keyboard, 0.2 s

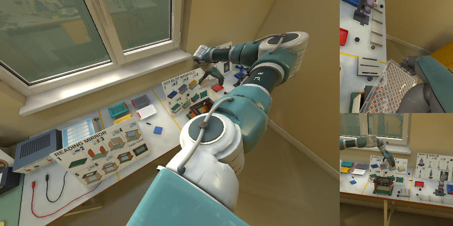R 263 501 589, 0 100 -1, 100 0 8, 96, tips 16 -21 118, 21 114 120, 4 113 122, -13 112 119, -29 106 102. Base. Head -58 55. Camera 810, 0 82 57, 100 0 0

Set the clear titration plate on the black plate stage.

> r1 s2 B 0 0 -0.1
